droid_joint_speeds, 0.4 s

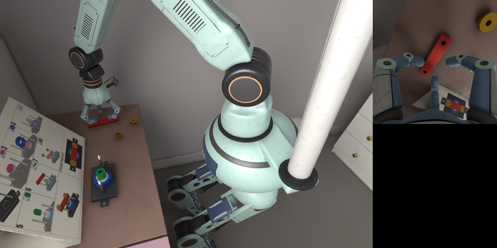R joints 29 33 108 11 30 -140, 386 -233 31, 0 0 -100, -22 98 0, 46, tips 0 -31 132, 27 16 133, -27 16 133. Torso joints 166. Base. Camera 247 471 610, -20 -72 -67, -97 22 5

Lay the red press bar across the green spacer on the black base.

[-0.01, 0.14, -0.01, 0.05, -0.13, -0.05, 0.67, 0.000, 0.000, 0.000, 0.000, 0.000, 0.000, 0.000, 0.000, 0.000, 0.000, 0.000, 0.000, 0.000]
